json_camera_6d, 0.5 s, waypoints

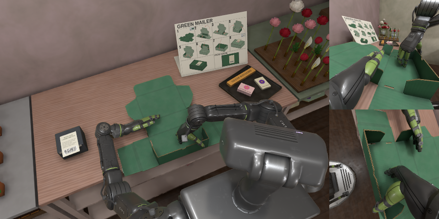R 123 156 1056, 44 68 59, -76 -7 64, 96, tips 14 -12 123, 21 106 124, 4 109 124, -12 107 122, -28 105 102. L -70 128 1094, 72 59 37, -54 81 -23, 30, tips 55 -104 75, 27 -143 97, 5 -153 102, -18 -145 97, -40 -123 85. Base. Camera 1806, -6 -60 -80
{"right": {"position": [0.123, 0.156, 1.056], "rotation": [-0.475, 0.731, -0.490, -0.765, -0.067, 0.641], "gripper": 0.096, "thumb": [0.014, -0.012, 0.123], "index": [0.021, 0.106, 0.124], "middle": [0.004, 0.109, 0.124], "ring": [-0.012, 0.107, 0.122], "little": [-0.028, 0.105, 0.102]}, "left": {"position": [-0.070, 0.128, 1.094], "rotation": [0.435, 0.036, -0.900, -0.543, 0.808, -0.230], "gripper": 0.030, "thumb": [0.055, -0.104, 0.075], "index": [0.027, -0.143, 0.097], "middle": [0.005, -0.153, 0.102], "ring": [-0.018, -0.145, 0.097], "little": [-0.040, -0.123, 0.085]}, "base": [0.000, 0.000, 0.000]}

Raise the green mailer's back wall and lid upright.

{"right": {"position": [0.131, 0.168, 1.066], "rotation": [-0.462, 0.727, -0.508, -0.745, -0.008, 0.667], "gripper": 0.089, "thumb": [0.009, -0.001, 0.125], "index": [0.021, 0.106, 0.124], "middle": [0.006, 0.110, 0.126], "ring": [-0.013, 0.106, 0.122], "little": [-0.028, 0.104, 0.103]}, "left": {"position": [-0.054, 0.171, 1.067], "rotation": [0.371, 0.288, -0.883, -0.668, 0.743, -0.038], "gripper": 0.029, "thumb": [0.055, -0.104, 0.074], "index": [0.027, -0.144, 0.096], "middle": [0.004, -0.154, 0.102], "ring": [-0.018, -0.145, 0.097], "little": [-0.040, -0.123, 0.085]}, "base": [0.000, 0.000, 0.000]}
